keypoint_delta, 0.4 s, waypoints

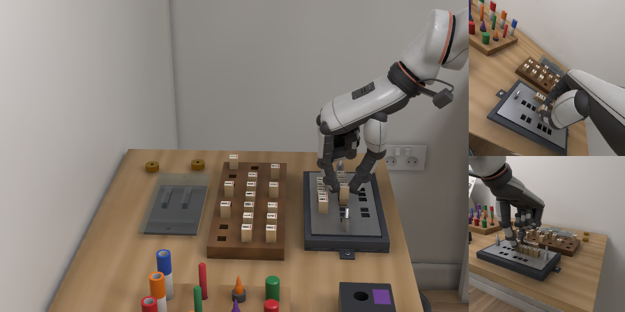R 180 576 1053, -4 100 2, -99 -4 10, 1, tips 21 51 176, 23 83 178, 10 64 89, -14 60 79, -31 60 72. Base. Camera 642, -1 44 90, 100 2 0

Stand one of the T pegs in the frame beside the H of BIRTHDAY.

R502510500492500501501500500t501511497i502489496m500500500r500500500l501500500 B499500500
